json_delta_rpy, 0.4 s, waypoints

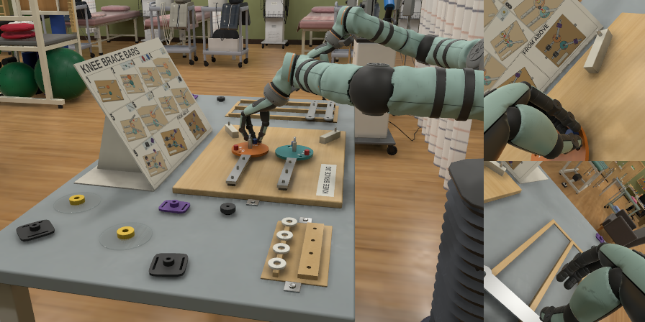R 581 -393 120, 0 0 -100, 100 -1 0, 34, tips 12 16 104, 18 62 105, 3 63 105. L 697 -11 43, 0 0 -100, -100 0 0, 3, tips 12 -30 105, 20 -43 105, 5 -48 105. Base. Camera 482 1092 432, 21 -90 -37, -98 -22 -1

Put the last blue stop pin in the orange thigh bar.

{"right": {"position": {"x": 0.1, "y": 0.2, "z": 0.0}, "thumb": {"thumb_x": -0.2, "thumb_y": 0.3, "thumb_z": 0.0}, "index": {"index_x": 0.0, "index_y": 0.1, "index_z": 0.0}, "middle": {"middle_x": 0.0, "middle_y": 0.1, "middle_z": 0.0}}, "left": {"position": {"x": 0.2, "y": -0.4, "z": 0.4}, "rotation": {"roll": -0.1, "pitch": 0.0, "yaw": 0.4}, "grip": 0.07, "thumb": {"thumb_x": 0.0, "thumb_y": 1.0, "thumb_z": 0.0}, "index": {"index_x": 0.1, "index_y": -1.2, "index_z": 0.1}, "middle": {"middle_x": 0.0, "middle_y": -1.0, "middle_z": 0.0}}, "base": {"forward": -0.6, "left": 0.2, "turn_left": 0.0}}
